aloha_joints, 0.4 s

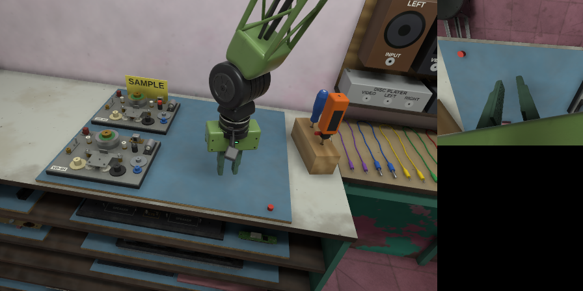R joints -7 37 119 0 24 36, 742 88 76, 1 0 -100, 47 88 1, 24. Torso joints 619. Base. Camera 386 444 556, 58 -52 -62, -62 -78 8
[-0.128, 0.653, 2.069, 0.000, 0.410, 0.620, 0.23, 0.619, 0.000, 0.000, 0.000]

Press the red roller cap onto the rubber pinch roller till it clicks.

[-0.079, 0.613, 2.262, -0.014, 0.268, 0.831, 0.23, 0.619, 0.000, 0.000, 0.000]
